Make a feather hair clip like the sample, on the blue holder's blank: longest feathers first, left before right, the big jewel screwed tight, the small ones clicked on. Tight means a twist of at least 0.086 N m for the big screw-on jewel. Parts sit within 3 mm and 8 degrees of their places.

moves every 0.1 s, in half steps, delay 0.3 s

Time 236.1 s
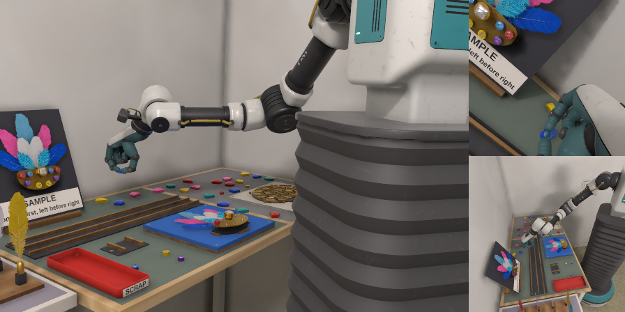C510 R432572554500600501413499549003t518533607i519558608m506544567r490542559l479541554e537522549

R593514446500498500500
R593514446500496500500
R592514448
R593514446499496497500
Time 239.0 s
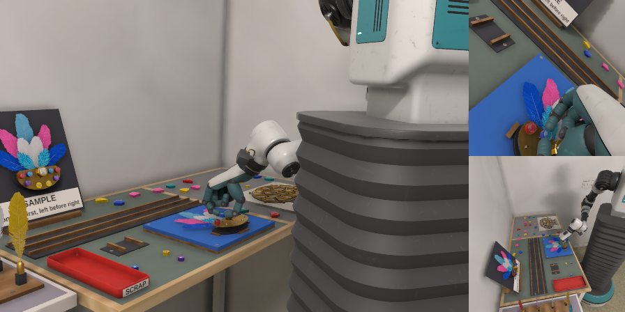C510 R495588520500600500410500543003t518533607i518558608m506544568r490541560l478540554e594526530

R499500497
hold
hold
Rt500501500i500499500
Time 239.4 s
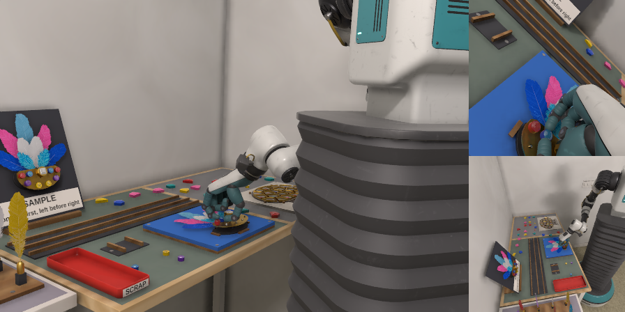C510 R495590520499600500410500543003t518533607i518558608m506544568r490541560l478540554e594527529

R499496497t500499500i500499500
Rt500498500i500502500
Rt500497500i500504500
R499488497t500497500
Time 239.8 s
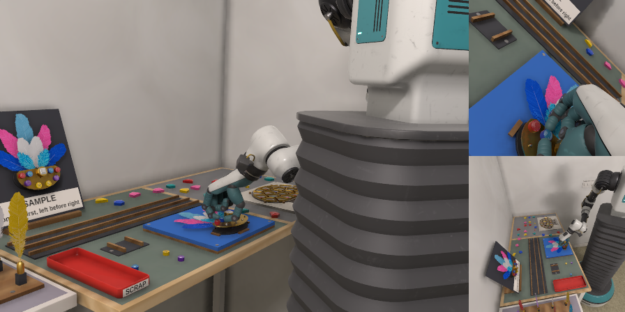C510 R495590520499600500410500543004t518533607i518559608m506544568r490541560l478540554e594527529

R499478497t500499500m500500502r500500501l500500501
R499480497m500499504r500500502l500500502
Rm500499505r500500503
Ri500501500r500500503l500500502
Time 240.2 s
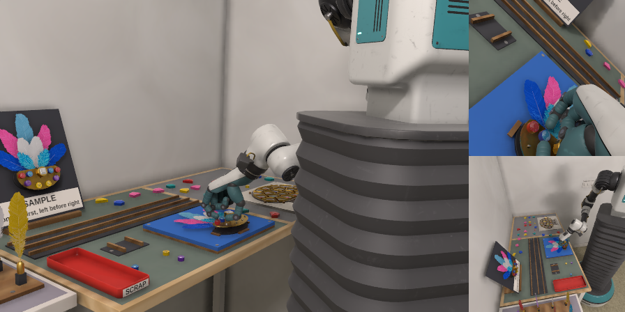C510 R495587520499600500410500543009t518529607i518562608m506544568r490541561l478540555e594526530

hold
Rt500501500m500501501r500500502l500500502
Rt500505500i500495500r500499502l501499502
R496498498m500500501l501499502
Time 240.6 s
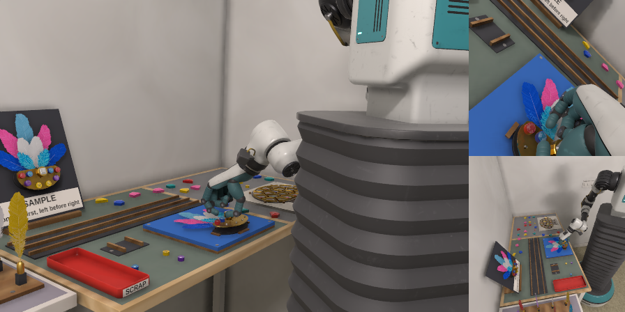C510 R495587520499600500410500543008t518530607i518563608m506543573r490541564l478540557e594526531

R496498500t500504500i500495500
R497498501i501495500
Ri501495500
Rt500497499i501494499
R499500497t500499499i500498499
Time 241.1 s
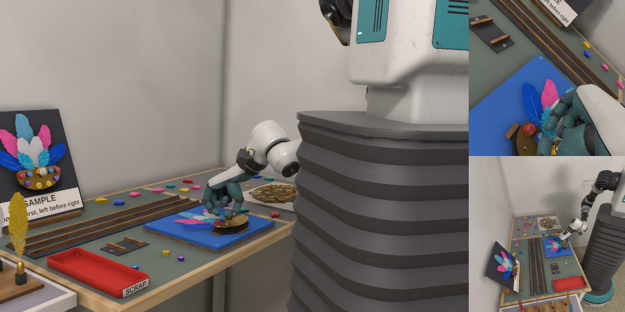C510 R495587520499600500410500543001t518535607i518558608m506543574r490540566l479539559e594526532

R499502497t500503498i500497498m500500498r500501499l500501499
R499504497t500504500i500498500m500501500r500501500l500501500
R498508499t500504501m500500501
R498512499t500503501m500500501r500500501l500500501
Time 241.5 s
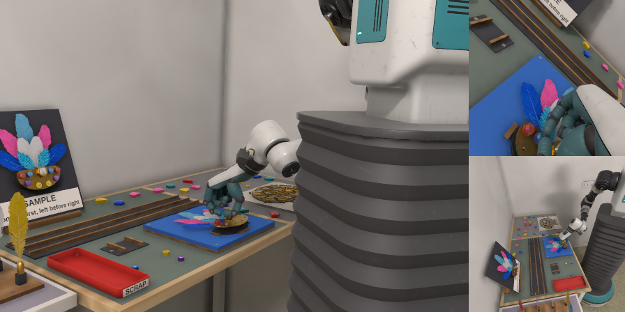C510 R495587520500600500410500543000t518534606i519553607m506543574r490540566l479539559e594526531

R499514497t500504500
R501520498
R503524499t500503501
R503526499
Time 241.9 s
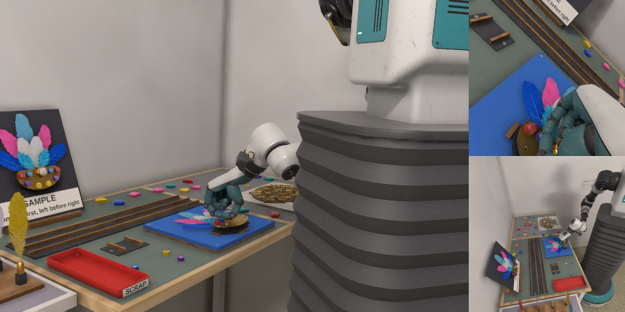C510 R495588520499600500410499543000t518539606i520551607m506543574r490541566l479540560e594526531

hold
hold
R502504501t500492502i498511502
R502484501t501486503i498516502
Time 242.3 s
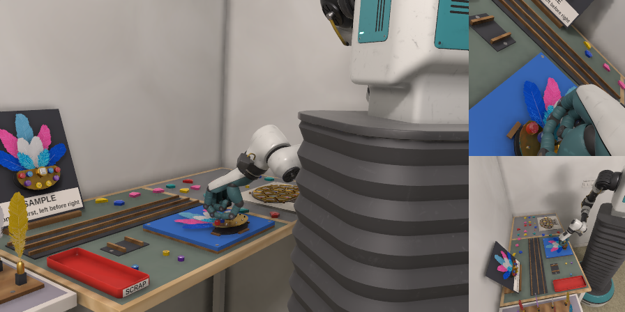C510 R495589520498600500410498543000t517540605i520551606m506543574r490541566l478539560e594526531

R500466500t501484503i497517502
R502456496t501492501i499508501
R503470495t500501499i500499500
R502488496
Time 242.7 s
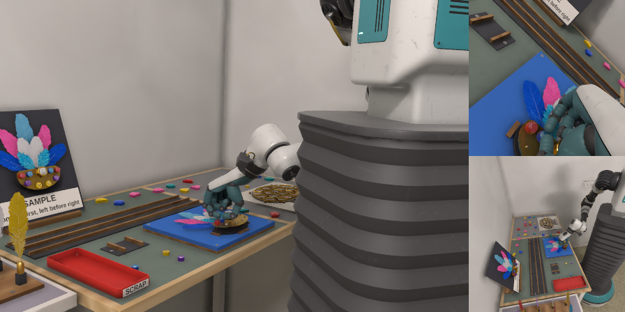C510 R495587520500600499410500543008t517531607i518563608m506543574r490541566l478539560e594525533

hold
Ri500498500
hold
hold
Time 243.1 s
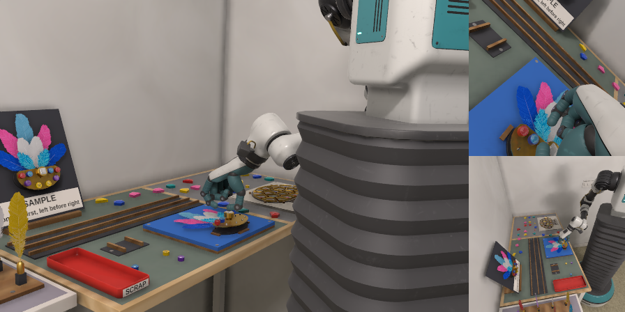C510 R496582520499600500410500543011t518529606i517565608m506543574r490541566l478539560e594524534

hold
B499498493
B497495482
B494492468
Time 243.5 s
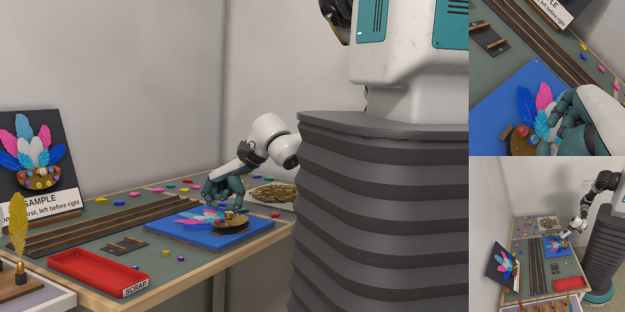C510 R495583520499600500410500543010t518529606i518564608m506543574r490541566l478539560e594524534

B492488456
B490485445
B488483437
B487482430
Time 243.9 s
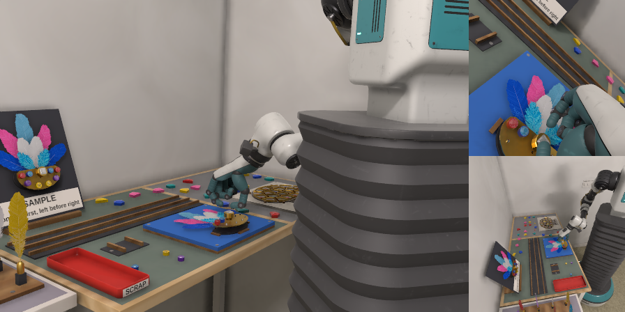C510 R501583528500600500413500549010t518529606i518564608m506543574r490541566l479539560e602524536

B486481426
B486480423
B486480424
B486481427
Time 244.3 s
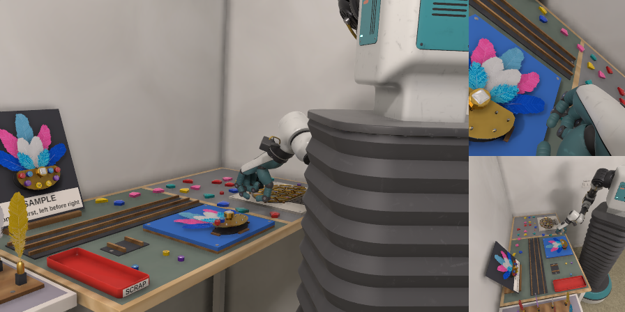C510 R520583549499600500424500565010t518529606i518564608m506543574r490541566l479539560e622524536

B487482433
B489484440
R496498495501500498500 B491487449
R495498497 B493490460
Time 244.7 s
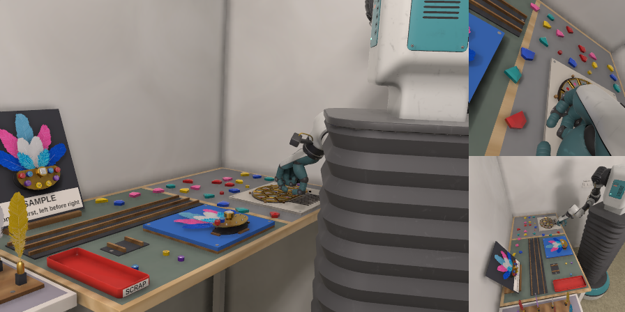C510 R547583567499600500441500581010t518529606i518564608m506543574r490541566l479539560e643524533

B495493473
B497496486
hold
hold
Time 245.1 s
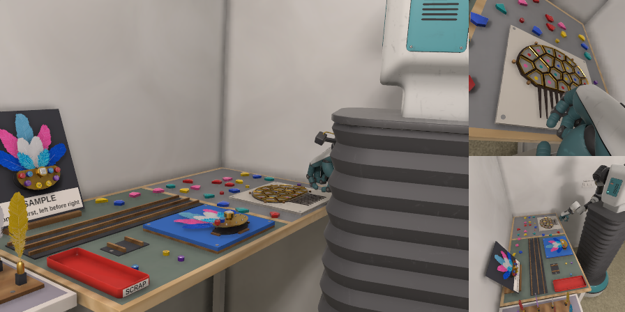C510 R566582575500600500453500588010t518529606i518564608m506543574r490541566l478539560e654525528

hold
hold
hold
R496498528500496500500
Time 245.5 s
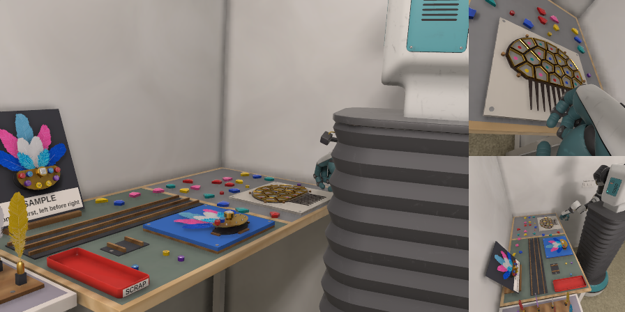C510 R568583576500600500454500589010t518529606i518564608m506543574r490541566l479539560e654525528

R492498560500490500500
R490500584500486500500
R491502595500484500500
R490500602500482500500
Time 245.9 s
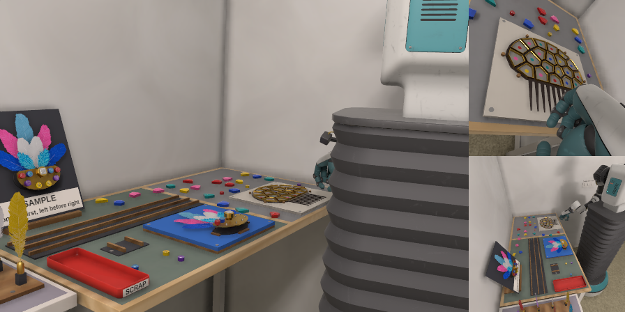C510 R567583579500600500452500588010t518529606i518564608m506543574r490541566l479539560e656520539

R489498603501482498500
R490498606501482498500
R489498608502482501500
R490498606502482501500
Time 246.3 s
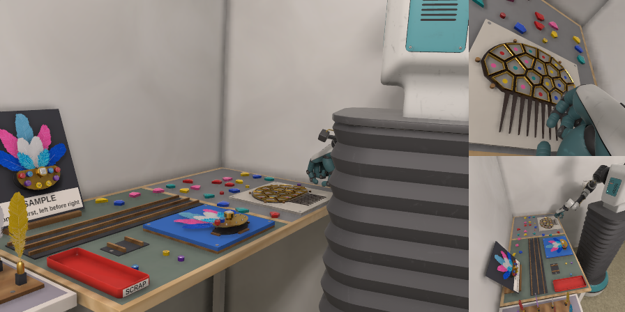C510 R566583600500600499442500581010t518529606i518564608m506543574r490541566l479539560e652500572

R491498607502482501500
R491498600500482500500
R492498594501484498500
R491498586503486499500
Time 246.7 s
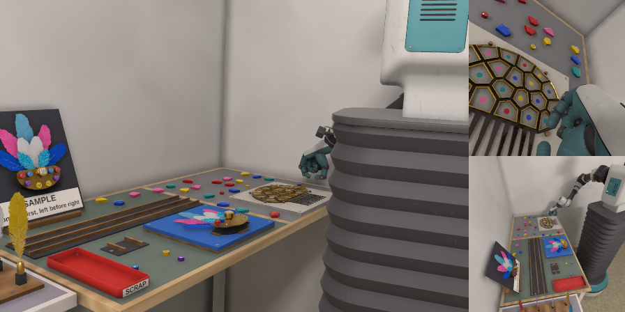C510 R564584622500600500432500573010t518529606i518564608m506543574r490541566l479539560e644490584

R494500581503486499500
R494502577502486501500
R496514566500488500500
R495534550501492498500
